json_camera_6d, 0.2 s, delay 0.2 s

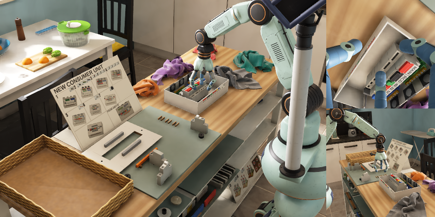R 186 -110 1870, -2 86 51, -83 -30 47, 59, tips 0 -38 147, 32 19 146, -32 19 147. Base. Camera 1074, 0 -84 -54
{"arm": {"position": [0.186, -0.110, 1.870], "rotation": [-0.553, 0.413, -0.724, -0.833, -0.296, 0.467], "gripper": 0.059, "thumb": [0.000, -0.038, 0.147], "index": [0.032, 0.019, 0.146], "middle": [-0.032, 0.019, 0.147]}, "base": [0.000, 0.000, 0.000]}

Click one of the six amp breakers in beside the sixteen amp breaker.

{"arm": {"position": [0.168, -0.046, 1.774], "rotation": [-0.225, 0.376, -0.899, -0.970, -0.172, 0.172], "gripper": 0.059, "thumb": [0.000, -0.038, 0.147], "index": [0.032, 0.020, 0.147], "middle": [-0.032, 0.019, 0.146]}, "base": [0.000, 0.000, 0.000]}
